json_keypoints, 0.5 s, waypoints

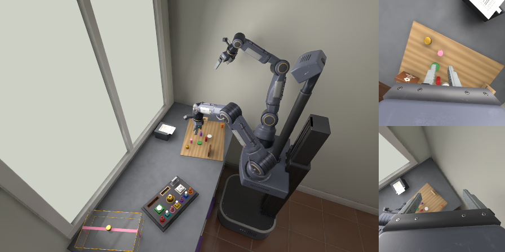R 463 -323 512, 41 -23 -88, -49 -87 0, 105. L 536 -11 119, 9 6 -99, 51 -86 0, 29. Base. Camera 211 963 1169, 26 -67 -70, -93 -36 0
{"right": {"points": [413.3, -295.2, 617.6, 493.1, -268.3, 511.8, 432.0, -377.0, 511.6]}, "left": {"points": [524.2, -17.8, 237.9, 548.2, -32.3, 118.6, 523.0, 10.0, 118.6]}, "base": [0.0, 0.0, 0.000]}

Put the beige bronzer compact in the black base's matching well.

{"right": {"points": [413.3, -295.7, 617.5, 493.1, -268.8, 511.7, 432.0, -377.5, 511.5]}, "left": {"points": [517.8, -212.0, 232.8, 542.2, -231.8, 114.4, 532.3, -183.5, 114.5]}, "base": [0.0, -0.1, 0.000]}
